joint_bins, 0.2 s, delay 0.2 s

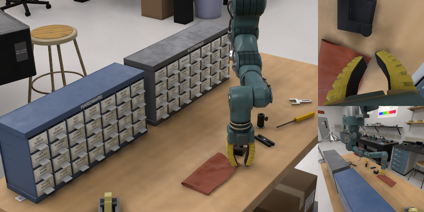R joints -36 -27 78 49 3 -101 -1, 327 175 909, -3 4 -100, -61 79 5, 23. Torso joints 376. Base. Camera 1598 853 1852, -70 -55 -46, -61 79 -3

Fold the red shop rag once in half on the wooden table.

126 127 135 132 128 118 131 61 128 128 128 128
